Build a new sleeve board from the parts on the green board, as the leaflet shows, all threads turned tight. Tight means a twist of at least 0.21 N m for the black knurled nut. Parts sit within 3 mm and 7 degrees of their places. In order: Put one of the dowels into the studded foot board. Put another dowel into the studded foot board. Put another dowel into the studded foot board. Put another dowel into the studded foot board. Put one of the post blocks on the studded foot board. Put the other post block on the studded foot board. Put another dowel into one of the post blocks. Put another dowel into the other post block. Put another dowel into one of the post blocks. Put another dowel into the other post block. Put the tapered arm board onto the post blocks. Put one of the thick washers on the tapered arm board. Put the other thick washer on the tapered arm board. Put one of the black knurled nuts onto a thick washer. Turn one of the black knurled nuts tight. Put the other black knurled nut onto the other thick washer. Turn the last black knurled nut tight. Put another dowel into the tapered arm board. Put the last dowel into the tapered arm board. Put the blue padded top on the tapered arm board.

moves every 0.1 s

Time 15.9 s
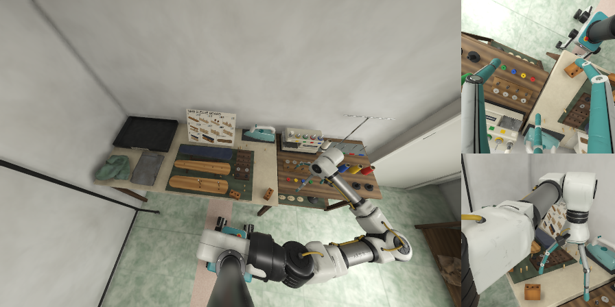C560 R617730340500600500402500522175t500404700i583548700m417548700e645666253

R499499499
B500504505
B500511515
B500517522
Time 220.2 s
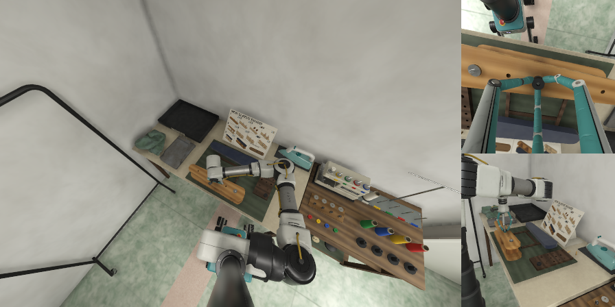C560 R476763349500600500441500581022t500483699i515509699m485508699e566677331

R498498499500569500500
R498499499500569500500e500517495
R498499499500568500500
R499498499500568499500t500514496i486490494m514491494
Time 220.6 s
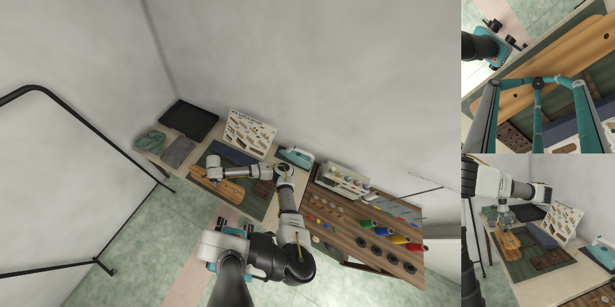C560 R476763349500600500517500599021t500483699i515509699m484507699e566682329

R498498499500569500500t500512496i487490495m513491495e499519494
R499498499500569500500t500513496m514491494
R499498500500565500500m512491495
R499498500500547500500t500514496i485489494m514490494
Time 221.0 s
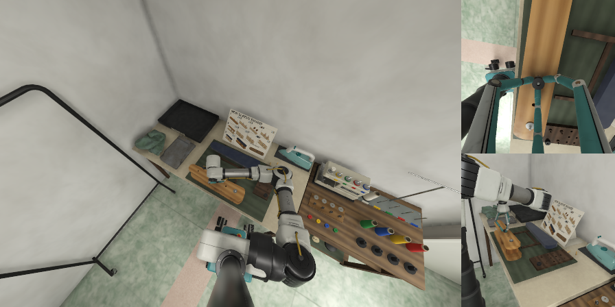C560 R476763348500600500582501558021t500483699i515508699m485508699e565689327

Rt500512496i487490495m512491495
R499498500501509499500
hold
Rt500515495i485490494m514490494
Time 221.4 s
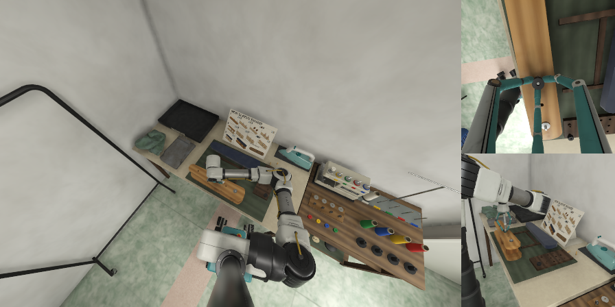C560 R476763349500600500592500538021t500483699i515508699m485507699e565691326

R499498500500500500500t500516495i483488493m517489493
R499499500500499500500t500508498i491494497m508494497
R499499500500496500500t500499500i501500500m500501500
R499499499500483500500t500499500m499501500e501492503
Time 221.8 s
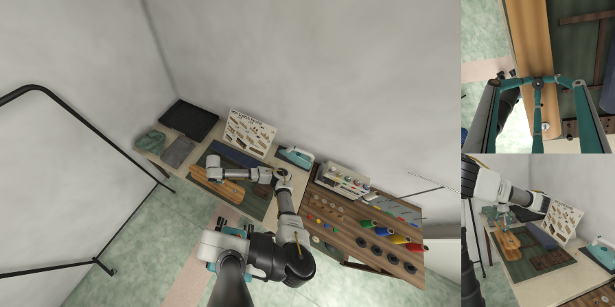C560 R476763349500600500591500540024t500482699i516509700m483508699e565691326

R498499499500463500500t500498500i502501500m499501500
R499499499500445500500t500498500i502501500m499501500
R499500499500435500500t500497500i502501500m498501500e502478508
R499500499500431500500i503501500m498501500
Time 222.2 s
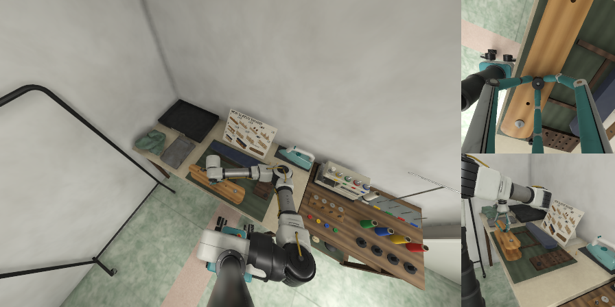C560 R476763349500600500552500586029t500479699i518510700m482509699e565686328

R499500499500430500500t500498500i502501500m498502500
R499499499500430500500i502501500
R499499499500431500500t500499500
R499499499500431500500i500501500e499479506
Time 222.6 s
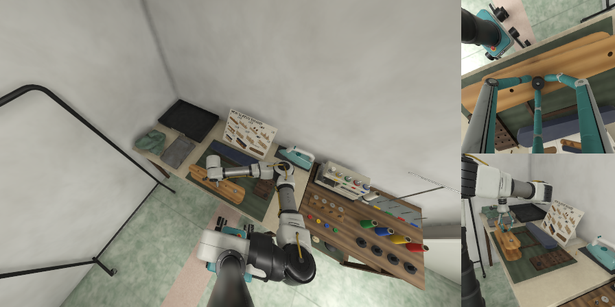C560 R476763349500600501474499597033t500477699i521511700m480511700e566680330

R499499499499431499500m500501500
R499499500500430499500
R499499499500430500500
R499499499500430500500
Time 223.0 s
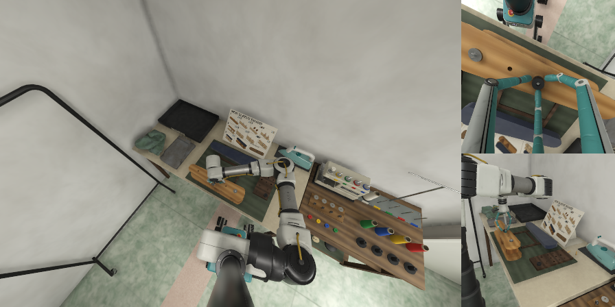C560 R476763349500600500412499548033t500477699i520512700m480512700e565673332

R499499499500431500500
R498499499500431500500e497485503
R498499500500431500500
R499500500500430499500
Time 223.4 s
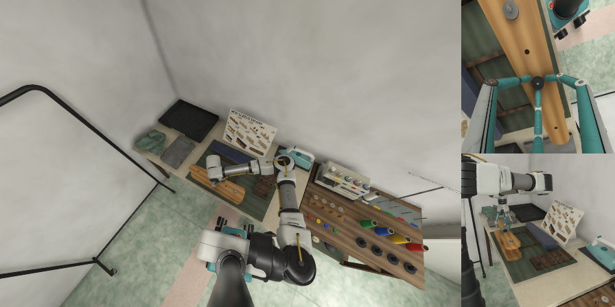C560 R476763349499600500405499470033t500477699i520512700m480512700e564669333

R499500500500430500500
R499499499500430500500e498487502
R499499499500431500500
R499499499500431500500
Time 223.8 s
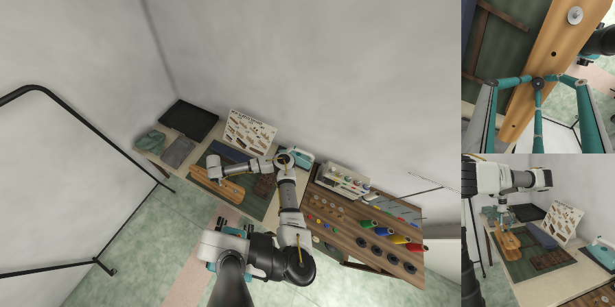C560 R476763349500600500456500410033t500477699i520512700m480512700e563665333

R499500499500431500500
R499499499500430500500e495488502
R499499499500430500500
R498499499500442500500
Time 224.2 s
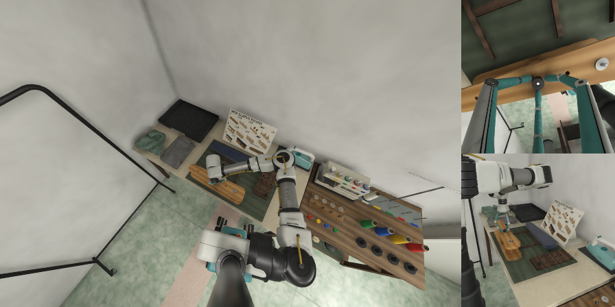C560 R476762348500600499534500406033t500477699i520512700m480512700e562660334

R499499499500464500500
hold
hold
hold
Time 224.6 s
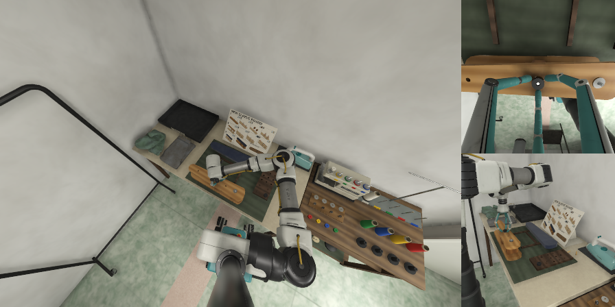C560 R476762348500600499554500416033t500477699i520512700m480512700e562659334

hold
R499500500500501500500t500503500i497498500m502498500
R499500499500503500500t500505500i495497500m504497500
R499499499500505500500t500505500m504497500
R499499499501510499500t500505500i495497500m504498500
